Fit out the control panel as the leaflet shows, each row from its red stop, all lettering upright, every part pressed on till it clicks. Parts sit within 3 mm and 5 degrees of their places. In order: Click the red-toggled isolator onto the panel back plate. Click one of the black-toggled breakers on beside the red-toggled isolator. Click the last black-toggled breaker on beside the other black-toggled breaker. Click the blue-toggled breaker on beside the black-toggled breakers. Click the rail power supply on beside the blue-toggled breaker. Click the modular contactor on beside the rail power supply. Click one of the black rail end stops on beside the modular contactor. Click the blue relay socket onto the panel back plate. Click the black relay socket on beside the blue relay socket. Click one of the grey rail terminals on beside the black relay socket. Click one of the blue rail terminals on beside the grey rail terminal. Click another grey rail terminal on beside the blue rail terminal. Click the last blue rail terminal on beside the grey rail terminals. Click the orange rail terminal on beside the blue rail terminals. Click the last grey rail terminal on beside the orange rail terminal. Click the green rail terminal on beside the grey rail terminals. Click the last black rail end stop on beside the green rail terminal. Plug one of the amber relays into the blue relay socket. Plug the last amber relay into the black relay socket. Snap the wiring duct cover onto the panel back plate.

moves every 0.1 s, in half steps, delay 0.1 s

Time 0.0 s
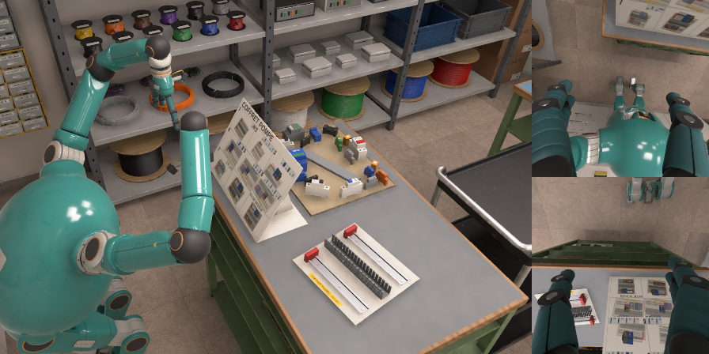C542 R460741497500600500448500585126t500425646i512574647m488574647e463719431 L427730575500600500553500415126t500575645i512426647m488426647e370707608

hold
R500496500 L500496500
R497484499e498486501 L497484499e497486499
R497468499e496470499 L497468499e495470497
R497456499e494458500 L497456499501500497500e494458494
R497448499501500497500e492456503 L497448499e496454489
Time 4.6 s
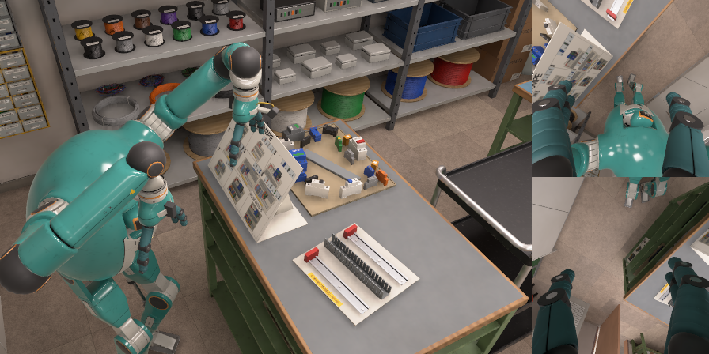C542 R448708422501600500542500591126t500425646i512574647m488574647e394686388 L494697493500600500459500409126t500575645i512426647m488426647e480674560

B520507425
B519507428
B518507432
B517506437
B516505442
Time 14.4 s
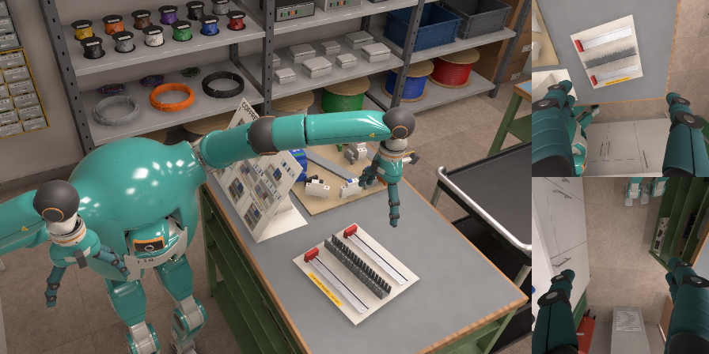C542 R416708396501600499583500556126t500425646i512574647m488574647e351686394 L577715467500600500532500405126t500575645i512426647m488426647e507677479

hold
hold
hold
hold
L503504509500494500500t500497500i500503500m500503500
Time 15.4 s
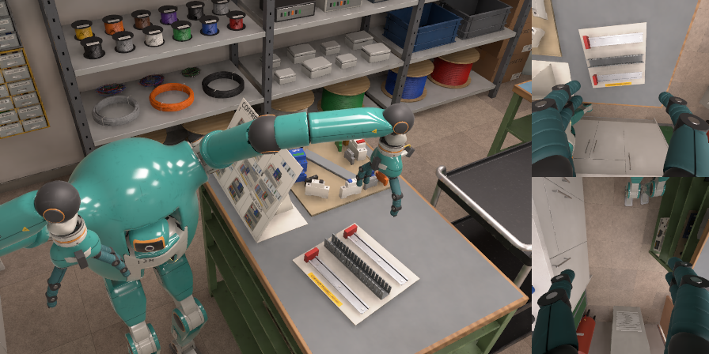C542 R417708396501600500583500556126t500425646i512574647m488574647e351686394 L579719475499600499548500412110t500564646i512437647m488437647e507676480

L517548623497428505500t500495500i500511500m500511500
L518548625497426503500t500494500i500511500m500511500
L516548625496426501500t500493500i500511500m500511500
L515548623494428502500t500492500i500511500m500511500
L515546623494428502500t500492500i500504500m500504500e548514549
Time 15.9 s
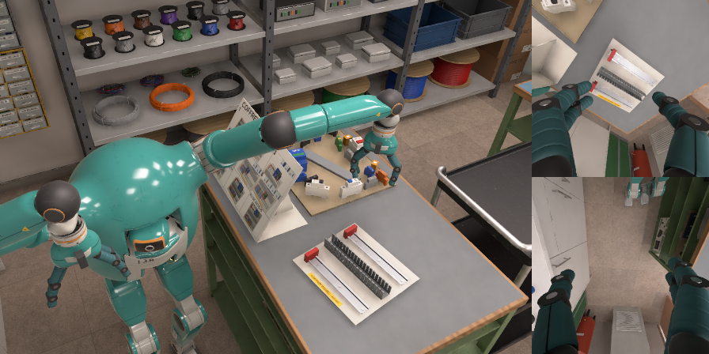C542 R417708396501600500583500556126t500425646i512574647m488574647e351686394 L583733511498600493595500469083t500554646i512454647m488454647e515678487

L517548623496426501500t500491500i500505500m500505500e549518553
L515548623496426499500t500491500i500504500m500504500
L515546623496428499500t500491500
L515548621495428497500t500498499i500505499m500505499
L517548621497428497500t500487498i500513498m500513498
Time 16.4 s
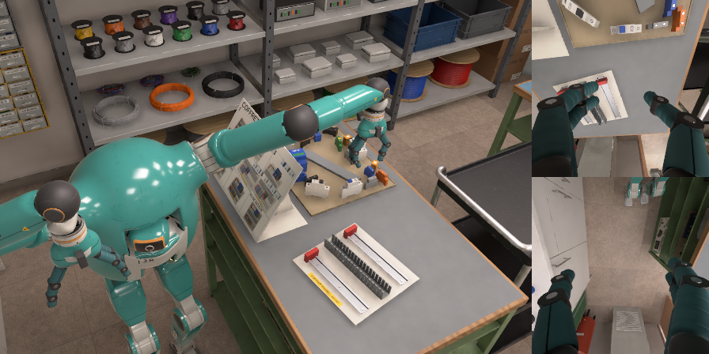C542 R417708396501600500583500556126t500425646i512574647m488574647e351686394 L587745542504599488595500531064t500542646i512462647m488462647e529683502

L515546623497426497500t500496499i500503499m500503499
L515548621496426495500t500499500i500497500m500497500
L515548621498426494500
L515548621498428494500
L517548621498428494500
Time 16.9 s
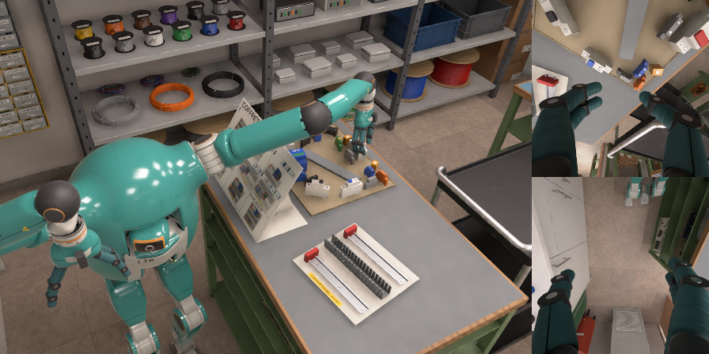C542 R417708396501600500583500556126t500425646i512574647m488574647e351686394 L591759579516598492547500588054t500536645i512465646m488465646e539694523

L516546619500428494500
L515544611500430494500
L514544601501438496500
L512538580503452495500
L508528556503464495500
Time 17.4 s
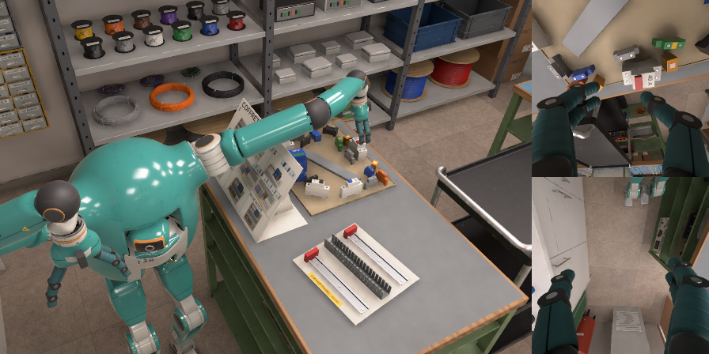C542 R417708396501600500583500556126t500425646i512574647m488574647e351686394 L595771610522598504484500599057t500537645i512464646m488464646e541706546

L506518530501478497500
L502512514
L502510506500498500500
L500510500
hold
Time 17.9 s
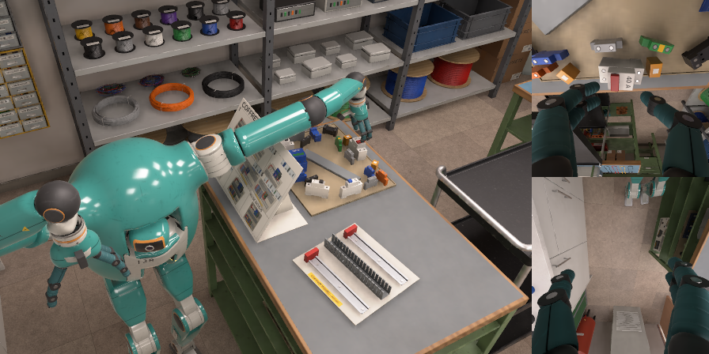C542 R417708396501600500583500556126t500425646i512574647m488574647e351686394 L596777619523597509466499594057t500537645i512464646m488464646e540710554

hold
hold
hold
L500510500
L500520500502500499500
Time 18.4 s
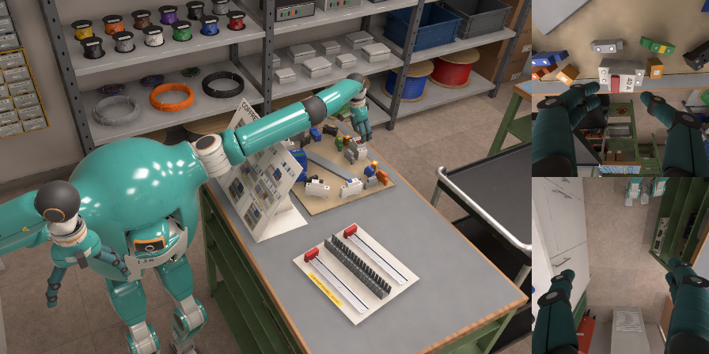C542 R417708396501600500583500556126t500425646i512574647m488574647e351686394 L596777619523597509466499594057t500537645i512464646m488464646e540710553

L500528500
L500530500
L500528500
L501524502t500496500i500504500m500504500
L500516500t500495500
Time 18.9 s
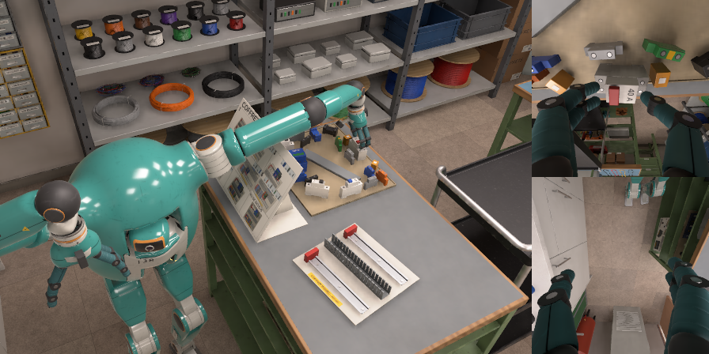C542 R417708396501600500583500556126t500425646i512574647m488574647e351686394 L596785619523597510466499594057t500537645i512464646m488464646e540711554

L498508501i500505500m500505500
Lt500495500i500504500m500504500
L500502500t500495500i500504500m500504500
Lt500495500i500504500m500504500
Lt500501500m500504500
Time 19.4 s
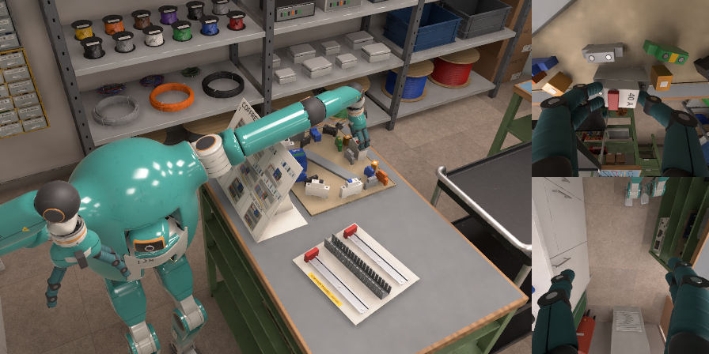C542 R417708396501600500583500556126t500425646i512574647m488574647e351686394 L596786619523597510466499594046t500531645i512468646m488469646e540711555

Lt500501500i500504501m500504501
Li500504501m500499501
Li500504500m500499500
Li500505500
Li500506500
hold
hold
Li500506500
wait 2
Lt500497499i500503499m500502500
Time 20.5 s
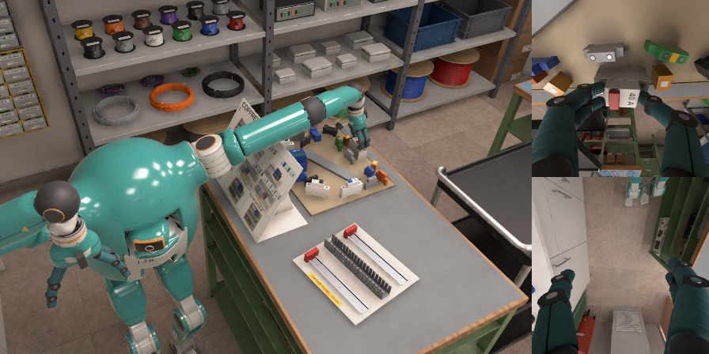C542 R417708396501600500583500556126t500425646i512574647m488574647e351686394 L596786619523597509466499594044t500533646i512472647m488470647e540711555

Lt500486497i500510497m500510498
Lt500477493i500518495m500517496
Lt500473491i500522493m500519494
hold
L500494500t500474491i500523493m500519494
L500480500
L498450488500504500500t500475492i500521494m500518495
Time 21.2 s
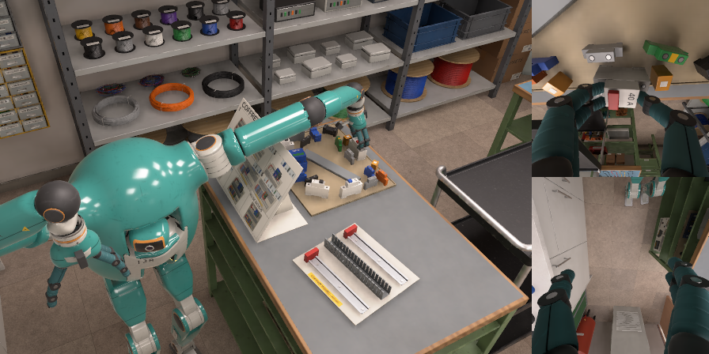C542 R417708396501600500583500556126t500425646i512574647m488574647e351686394 L596786619523597509466499594039t500530645i512474646m488473646e540711555

L495418472500510500500t500482495i500516496m500513497
L492414437500520500500t500479493i500518495m500515496
L487432403500532500500t500476492i500520494m500517495
L484456381500540500500t500474491i500523493m500519494e500450391
L481474372500542500500e490450392
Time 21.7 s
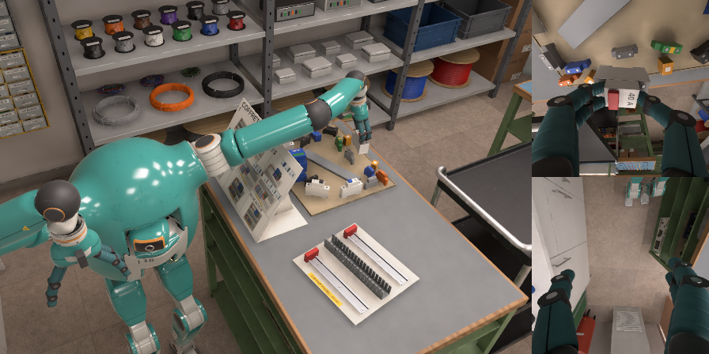C542 R417708396501600499583500556126t500425646i512574647m488574647e351686394 L594768606524597506480499598039t500530645i512473647m488473646e542703539

L480486368501542502500e480454395
L480490368501544502500m500519494
L481490367499544503500
L481490367499544503500
L481490367499544503500
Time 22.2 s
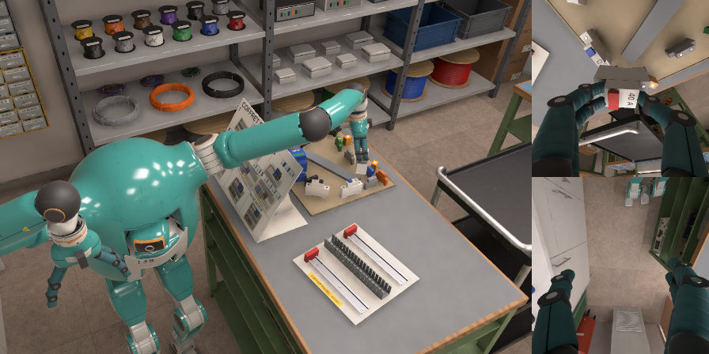C542 R417708396500600500583500556126t500425646i512574647m488574647e351686394 L590764574525597497516499599039t500530645i512474647m488473646e536691511

L481490367498544501500
L480490368500544500500
L480490368501544502500
L482496369499542503500
L483508373498542501500
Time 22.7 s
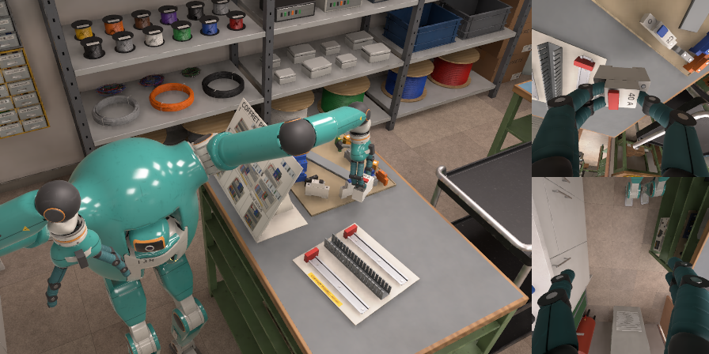C542 R417708396500600500583500556126t500425646i512574647m488574647e351686394 L585761534520597487558499581039t500530645i512474647m488473646e523685489

L485536391498536501500
L487564416498528501500e487520466
L492574450500516500500e501520483
L497564478500508500500e511520494
L500544494e514520498
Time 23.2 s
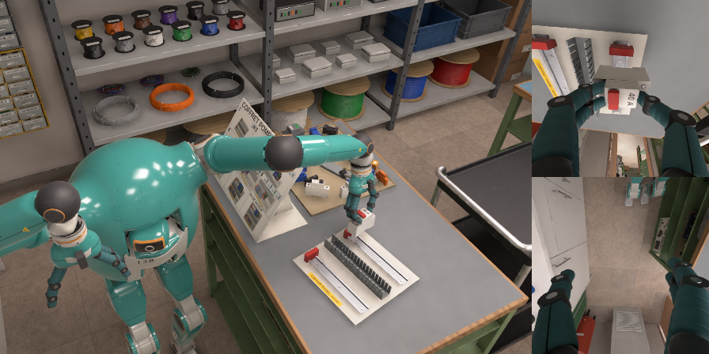C542 R417708396500600500583500556126t500425646i512574647m488574647e351686394 L581771508515597481579500562039t500530645i512474647m488473646e517688477

L499524498e509510501
L499512498e505504503
L498510501e503508497
Le503502501
hold
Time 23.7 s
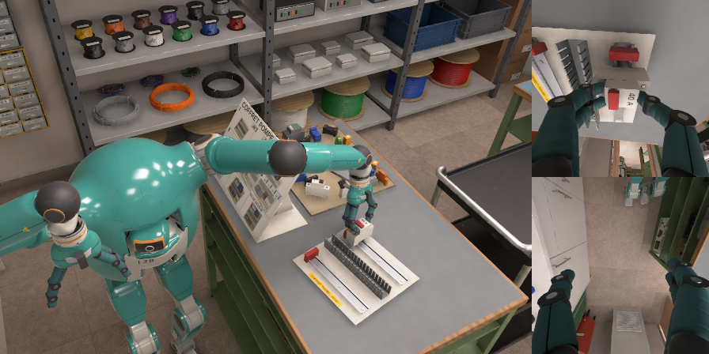C542 R417708396501600500583500556126t500425646i512574647m488574647e351686394 L581781507514597481580500560039t500530645i512474647m488473646e519692477

hold
L497502505
L494506508501500502500
L493510511
L494512513
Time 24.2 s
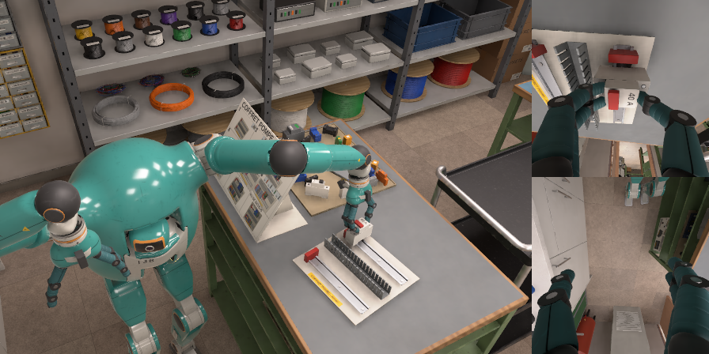C542 R417708396501600500583500556126t500425646i512574647m488574647e351686394 L581781508514597481580500560039t500530645i512474647m488473646e519692477

L496512508
L499512503
L500514500
L500514500
L500514500
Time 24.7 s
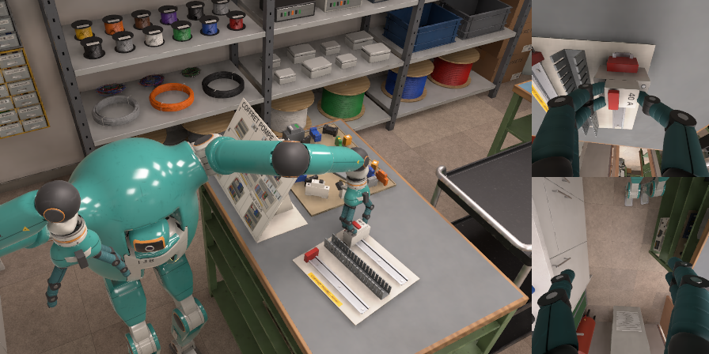C542 R417708396501600500583500556126t500425646i512574647m488574647e351686394 L580785509514597481580501560039t500530645i512474647m488473646e521693478

L501520502
L501520502
L503520501
hold
L500518500
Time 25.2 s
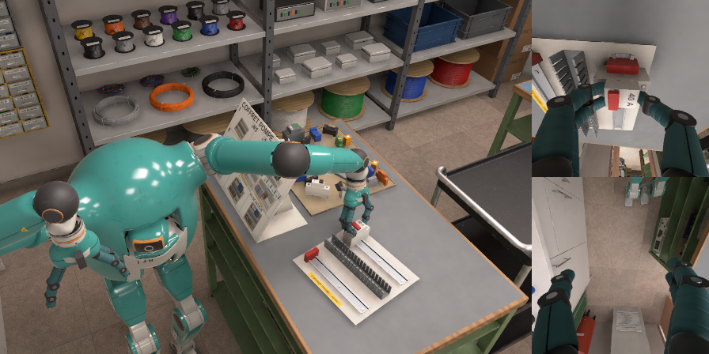C542 R416708396501600500583500556126t500425646i512574647m488574647e351686394 L580786509514597481580501560039t500529645i512474646m488473646e522694478

L500510500
L501502502
L500496500
L500492500
hold
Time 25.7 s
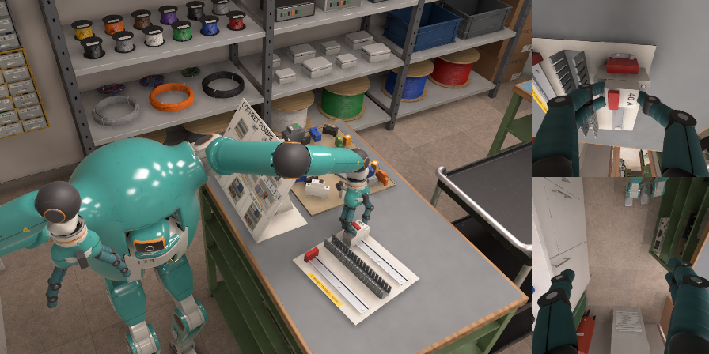C542 R417708396501600500583500556126t500425646i512574647m488574647e351687394 L580786509513597481580501560039t500529645i512474647m488473646e521694478

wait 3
L500496500t500486496i500511497m500510497
Lt500501500i500501500m500501500
Lt500502500i500499500m500499500
L498496501t500503500i500498500m500497500
L499488503t500503500i500497500m500497500
L498478507501494502500t500499500i500500499m500500499
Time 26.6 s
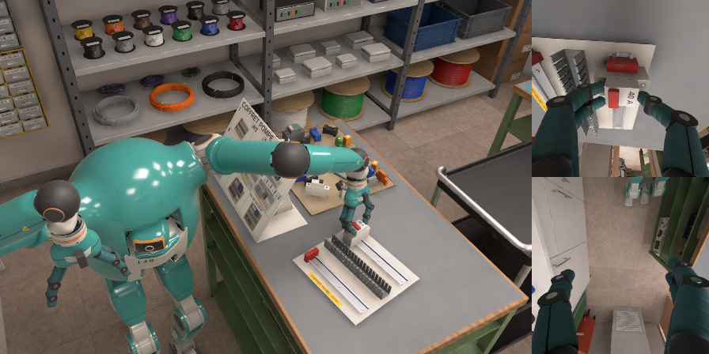C542 R417708396501600500583500556126t500425646i512574647m488574647e351686394 L580785509514597481580500560044t500532645i512471647m488471647e521693478

L496464520503474503500t500505500i500492500m500494500
L492454540503450503500t500504500m500494500
L485462558504430505500i500494500
L482478567504418507500t500502500
L480492568505414509500
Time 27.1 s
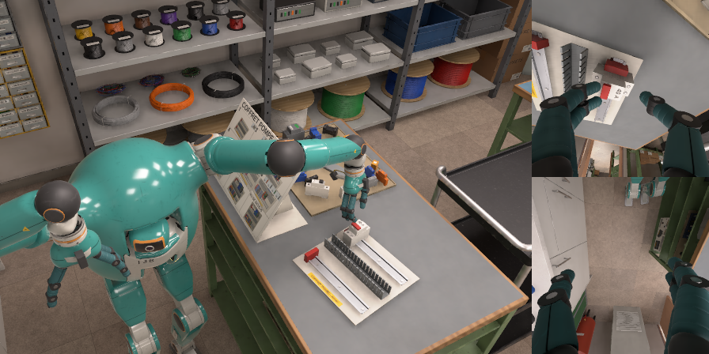C542 R417708396501600500583500556126t500425646i512574647m488574647e351686394 L578775518517598488555500583055t500537645i512464647m488465646e518691476

L480498566503414509500e511522494
L477500564501414508500e515520501
L473500566501414508500e521524506
L469502565499412509500
L468504561497412509500
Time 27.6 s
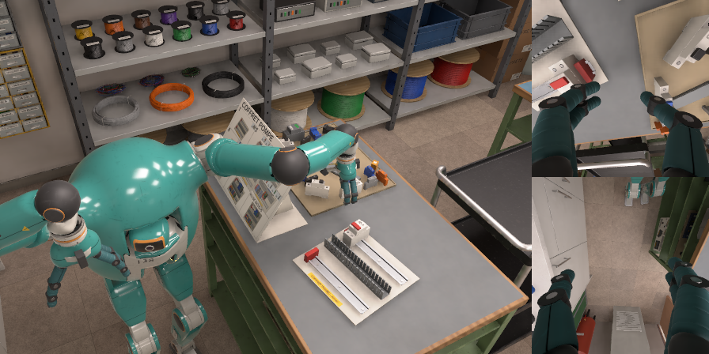C542 R417708396501600500583500556126t500425646i512574647m488574647e351686394 L571774536513599503477500597056t500537645i512464647m488464646e521697475

L466502562496414508500
L461502561496414506500
L458504558493414504500
L457506556491416505500e532510540
L460508551493424504500e528504539
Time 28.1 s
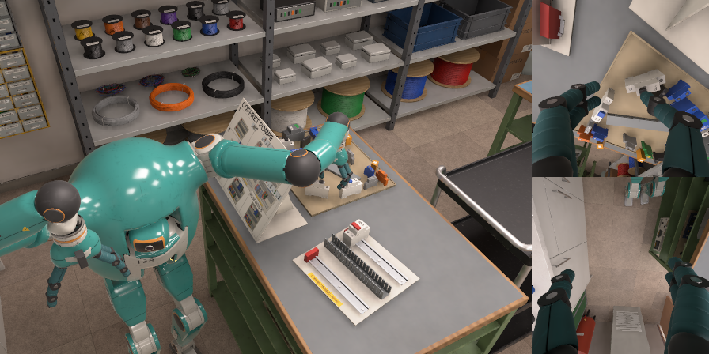C542 R417708396501600500583500556126t500425646i512574647m488574647e351686394 L562774551504600506417500556056t500537645i512464647m488464646e529703482

L465508541494436502500e521504533
L477508525496458501500e514508518
L487506513498480501500
L495510504
L500508500
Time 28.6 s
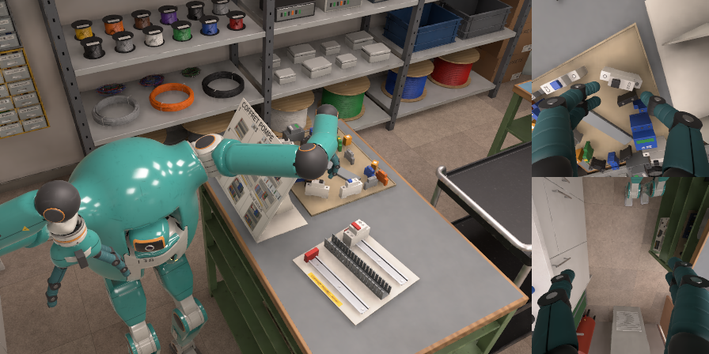C542 R417708396501600500583500556126t500425646i512574647m488574647e351686394 L553777562500600501400500502056t500537645i512464647m488464646e535705489

hold
hold
hold
L500508500
L500518500
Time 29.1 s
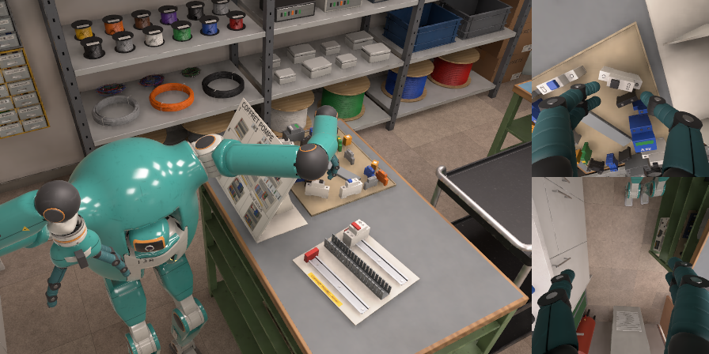C542 R417708396501600500583500556126t500425646i512574647m488574647e351686394 L553778562500600501400500502056t500537645i512464647m488464646e535705490

L500528500
L500532500
L500528500
L500522500500498500500t500496500i500505500m500504500
L500516500t500488500i500512500m500512500
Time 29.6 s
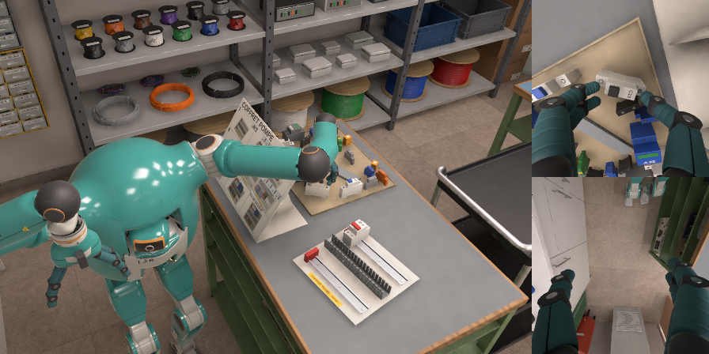C542 R417708396501600500583500556126t500425646i512574647m488574647e351686394 L553784562500600501400500502056t500537645i512464647m488464646e536708490

L500510500i500512500
L500504500t500497500i500502499m500502500
Lt500494498i500505498m500503499
Lt500489496i500510497m500506498
Lt500486496i500512497m500510498
Li500512497
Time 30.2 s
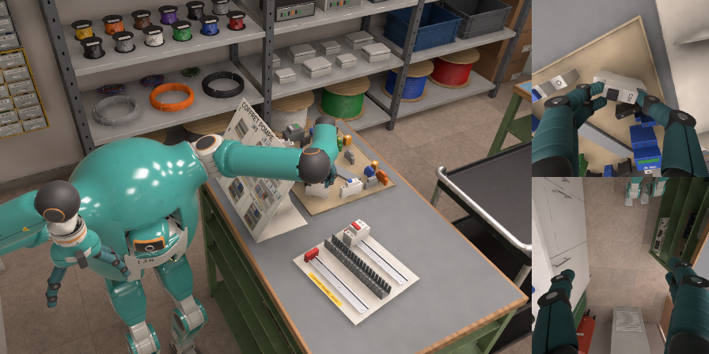C542 R417708396501600500583500556126t500425646i512574647m488574647e351686394 L553787562500600501400500501038t500528645i512471646m488475646e537709490

Lt500487497i500515497m500506499
Lt500487497i500517497m500504499
Lm500503499
L500498500t500487497i500519496
L500490500500502500500
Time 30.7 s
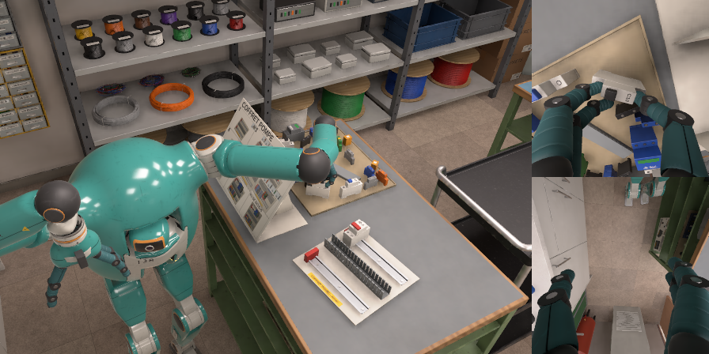C542 R417708396501600500583500556126t500425646i512574647m488574647e351686394 L553787562500600501400500501032t500526645i512470647m488484644e537709490

L503480495500506500500
L515460474500526500500
L526444451500550500500
L537444433500570500500
L542452423500580500500
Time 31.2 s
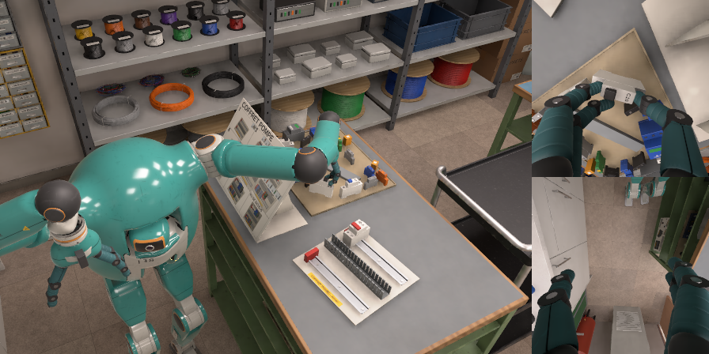C542 R417708396501600500583500556126t500425646i512574647m488574647e351686394 L555780558500600501401500515031t500525645i512470647m488485644e533705486

L545458420500584500500e456464464
L545462420500586500500
L545464418500586500500
L545464418500586500500
L545462420498586501500
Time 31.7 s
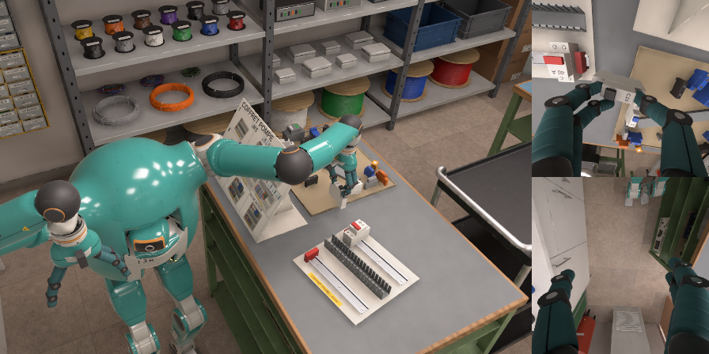C542 R417708396501600500583500556126t500425646i512574647m488574647e351686394 L568767535500600501446499584031t500525645i512470647m488485644e522697476

L545464418498586501500e480472498
L545468418498586501500e482474502
L545476420497584499500e488482502
L544502422500584500500
L543528425500580500500
